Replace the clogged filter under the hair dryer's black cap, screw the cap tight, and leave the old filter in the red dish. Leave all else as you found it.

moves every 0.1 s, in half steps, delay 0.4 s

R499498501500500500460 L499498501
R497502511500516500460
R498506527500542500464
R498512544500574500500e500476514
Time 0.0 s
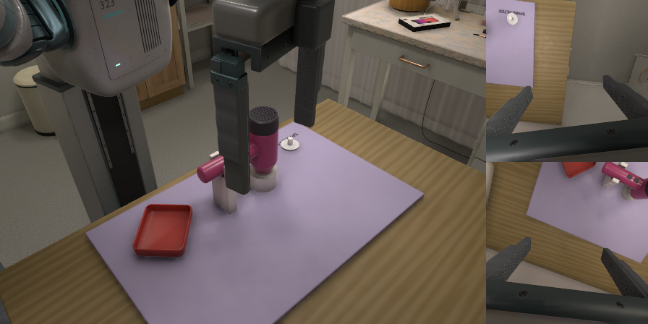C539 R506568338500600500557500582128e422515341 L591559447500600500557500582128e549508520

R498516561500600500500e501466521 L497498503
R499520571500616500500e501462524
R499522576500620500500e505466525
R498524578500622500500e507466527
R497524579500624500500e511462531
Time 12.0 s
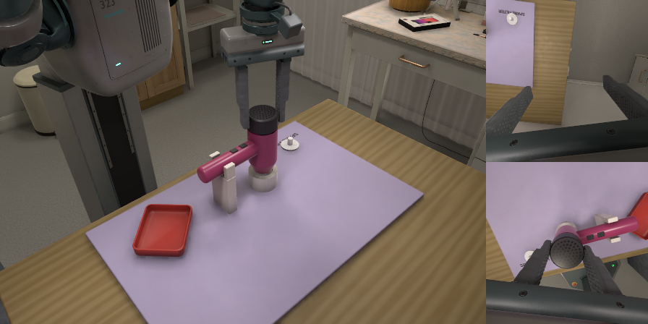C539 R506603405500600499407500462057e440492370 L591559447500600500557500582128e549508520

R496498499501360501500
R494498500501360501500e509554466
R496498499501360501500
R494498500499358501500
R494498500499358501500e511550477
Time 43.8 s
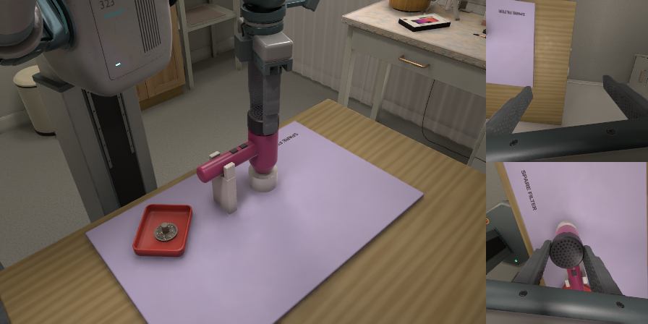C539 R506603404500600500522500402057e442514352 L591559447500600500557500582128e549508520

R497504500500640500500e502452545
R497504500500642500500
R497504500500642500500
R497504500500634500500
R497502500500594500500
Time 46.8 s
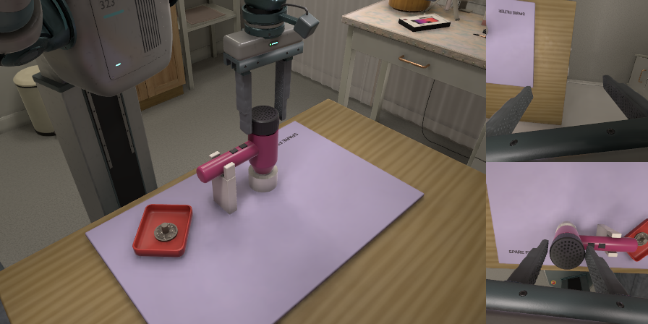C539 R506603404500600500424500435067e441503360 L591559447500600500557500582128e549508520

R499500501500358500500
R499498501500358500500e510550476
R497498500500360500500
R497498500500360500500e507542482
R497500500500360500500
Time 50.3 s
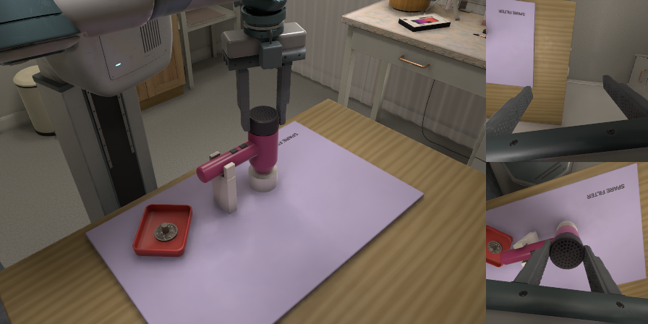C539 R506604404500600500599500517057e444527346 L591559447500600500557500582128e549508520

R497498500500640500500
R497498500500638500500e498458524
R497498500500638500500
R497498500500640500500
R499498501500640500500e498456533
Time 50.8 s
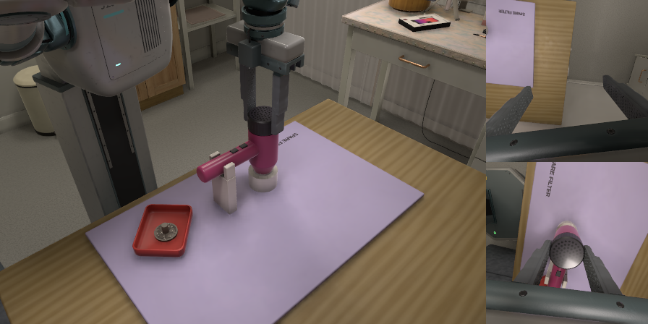C539 R506604404500600500565500424057e443519350 L591559447500600500557500582128e549508520

R499498501500640500500
R499498501500640500500
R497498500500640500500e501452541
R497498500500632500500
R497498500500614500500
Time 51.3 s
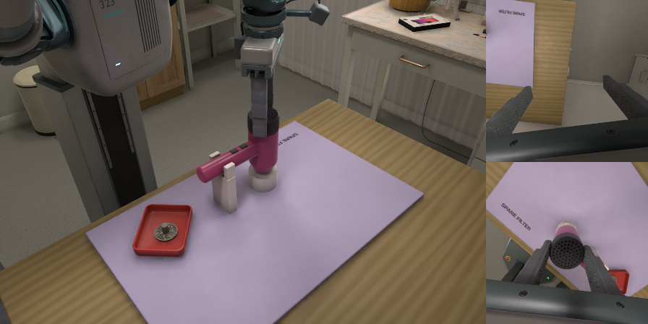C539 R506604404500600500478500402057e442509355 L591559447500600500557500582128e549508520

R497498500500594500500
R497498500499572499500
R497498500500556500500
R494498503500538500500
hold
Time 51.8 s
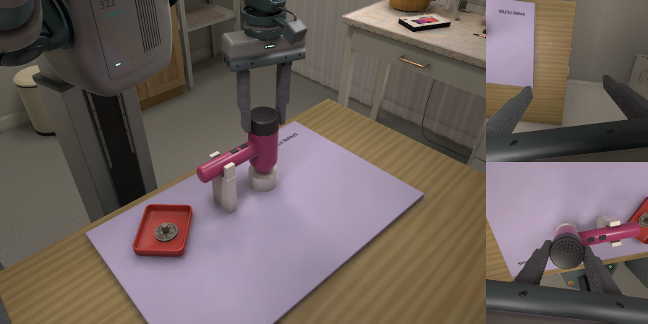C539 R506604404500600500406500466057e441499363 L591559447500600500557500582128e549508520

hold
hold
R493500499501520499500
R493500499501532499500
R493500499500540497500
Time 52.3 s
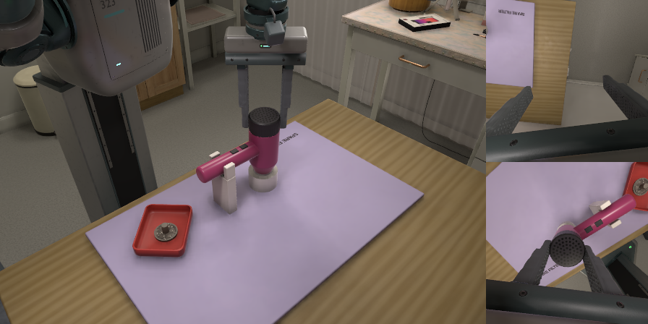C539 R507604404499600500400499506057e442495368 L591559448500600500557500582128e549508520

R493500496499540499500
R493500493499534499500
R492500491500530497500
hold
hold
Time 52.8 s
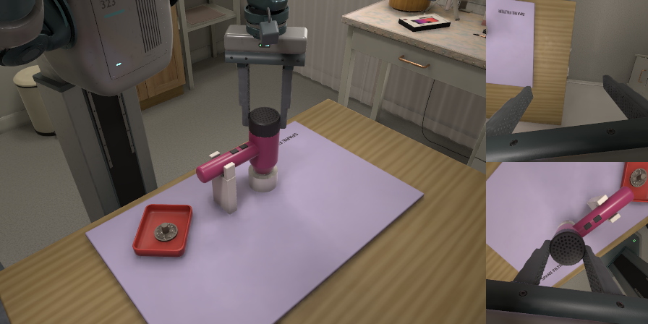C539 R507604405499600500402499518057e442494369 L591559448500600500557500582128e549508520

R489500494
R490500496500508500500
hold
hold
hold
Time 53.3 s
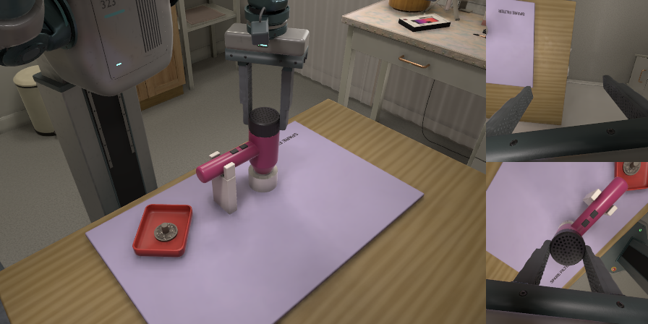C539 R507604405500600500405500532057e442492371 L591559447500600500557500582128e549508519

R496498499500500500500
hold
hold
hold
R497498500
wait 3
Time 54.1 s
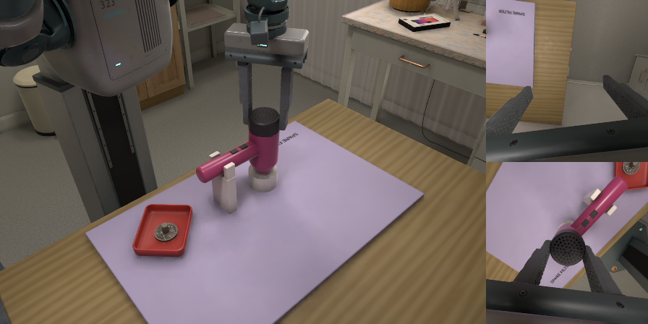C539 R507604405500600500405500532057e442493371 L591559447500600500557500582128e549508520

R497498500500500500533
hold
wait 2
R497494500500502500500
R494470497501508499500
R490442496
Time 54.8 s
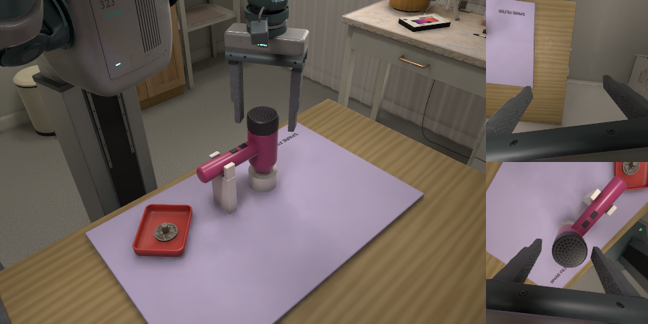C539 R507604405500600500405500532090e442493371 L591559447500600500557500582128e549508520

R490410496
R493392499
R497384500
R497388500
R497406500
R496426501
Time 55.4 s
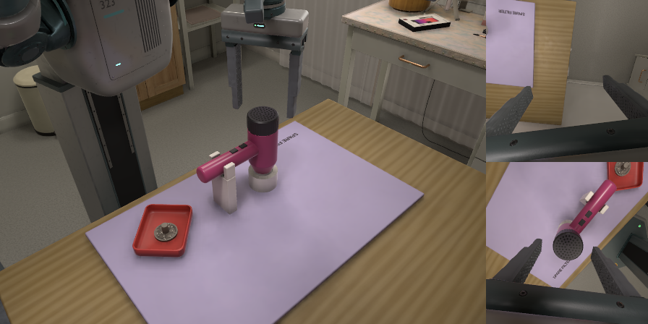C539 R506594404500600500406500535090e438490371 L591559447500600500557500582128e549508520

R496454501
hold
hold
hold
hold
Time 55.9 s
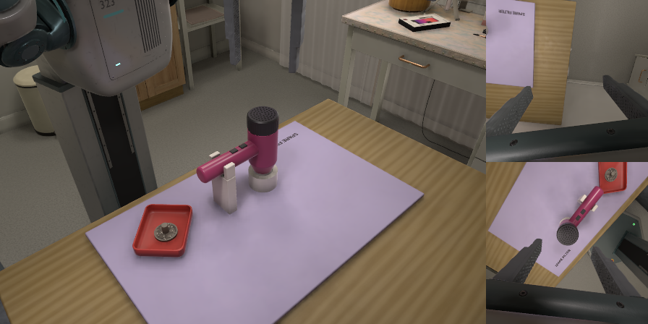C539 R506573404500600500406500535090e430484373 L591559447500600500557500582128e549508520

hold
hold
hold
hold
hold
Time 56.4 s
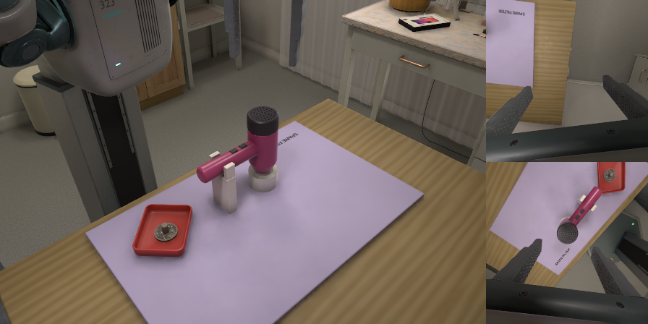C539 R506572404500600500406500535090e429483374 L591559447500600500557500582128e549508520

hold
hold
hold
hold
hold
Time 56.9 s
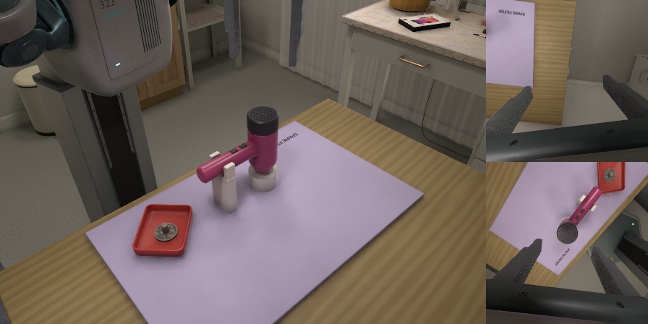C539 R506572404500600500406500535090e429483374 L591559447500600500557500582128e549508520

done
